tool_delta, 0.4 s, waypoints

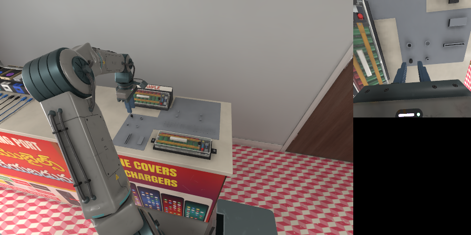R -217 516 630, -1 100 -1, -22 -1 -98, 27. Base. Head -77 42. Camera 584, 0 68 74, 100 0 0

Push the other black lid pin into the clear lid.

R490496515500499500500 B500500500
